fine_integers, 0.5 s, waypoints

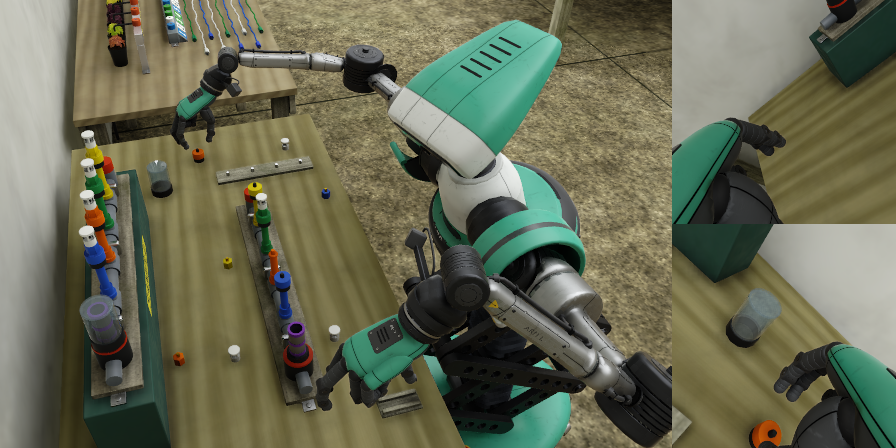R 596 -543 73, 3 1 -100, 99 17 3, 45, tips 15 16 124, 24 77 125, 6 77 125, -10 40 66, -21 39 60. L 443 399 272, 0 0 -100, -100 0 0, 96, tips 15 12 123, 24 -105 124, 6 -106 125, -10 -40 66, -21 -39 59. Base. Camera 612 865 1001, -19 -72 -67, -96 27 -1
59566,-54348,7345,20172,23852,466,4515,1482,1649,12415,2356,7658,12533,646,7670,12522,-982,4011,6627,-2113,3869,5991,44328,39878,27226,22205,-22216,-18,9600,1507,1230,12299,2386,-10538,12435,595,-10617,12530,-988,-3987,6631,-2126,-3868,5939,0,0,0

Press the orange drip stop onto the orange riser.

60052,-56045,6318,20101,23822,367,4527,1482,1659,12416,2355,7676,12535,648,7645,12474,-987,4016,6624,-2088,3862,5996,44327,39893,27287,22232,-22241,-24,9600,1504,1200,12308,2309,-10565,12424,601,-10619,12530,-1020,-4018,6601,-2077,-3858,5919,9,18,2
